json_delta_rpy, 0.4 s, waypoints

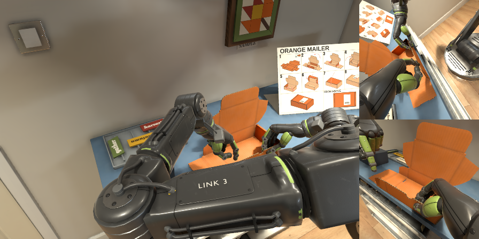R 365 2 52, 2 50 -87, 95 26 17, 0, tips 16 41 124, 21 56 125, 4 52 125, -13 50 122, -28 52 109. L 361 218 108, -1 13 -99, -3 99 13, 0, tips 32 -78 95, 29 -110 121, 5 -40 64, -10 -38 59, -22 -37 55. Base. Camera -55 514 620, 75 -33 -58, -42 -90 -4

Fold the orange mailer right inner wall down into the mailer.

{"right": {"position": {"x": 6.0, "y": -18.8, "z": 1.0}, "rotation": {"roll": -0.1, "pitch": 0.1, "yaw": -0.5}, "thumb": {"thumb_x": 3.0, "thumb_y": 27.0, "thumb_z": -14.0}, "index": {"index_x": -1.4, "index_y": -18.0, "index_z": -8.0}, "middle": {"middle_x": 0.2, "middle_y": -8.3, "middle_z": -4.1}, "ring": {"ring_x": 0.0, "ring_y": -0.4, "ring_z": 0.0}, "little": {"little_x": 0.2, "little_y": -1.2, "little_z": 0.0}}, "left": {"position": {"x": 5.1, "y": -15.3, "z": -0.2}, "rotation": {"roll": 0.0, "pitch": 0.0, "yaw": -0.5}, "thumb": {"thumb_x": -0.1, "thumb_y": -0.1, "thumb_z": 0.0}, "index": {"index_x": 0.3, "index_y": 0.4, "index_z": 0.2}, "middle": {"middle_x": 0.0, "middle_y": 0.0, "middle_z": -0.1}, "ring": {"ring_x": -0.2, "ring_y": -0.3, "ring_z": 0.2}, "little": {"little_x": 0.3, "little_y": -0.1, "little_z": -0.1}}}
